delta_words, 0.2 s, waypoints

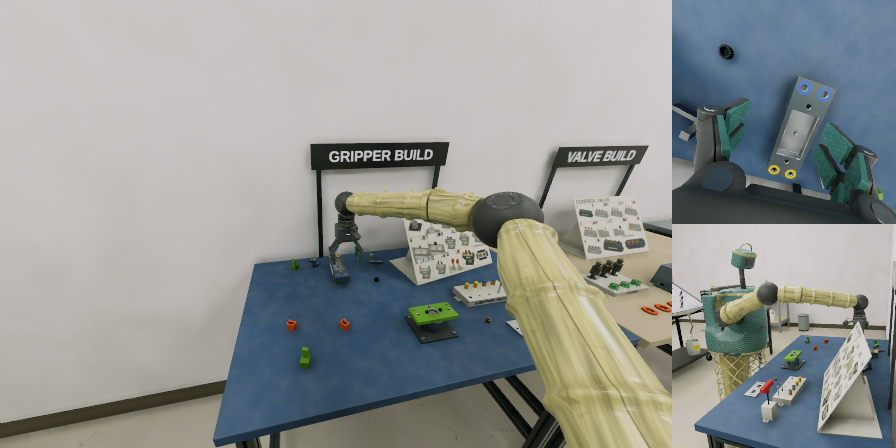R 38 478 782, 0 100 -1, -98 0 -21, 90. Base. Camera 559, 0 39 92, 100 0 0

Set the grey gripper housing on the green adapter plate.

R left 27 away 12 cw 1 B500500500
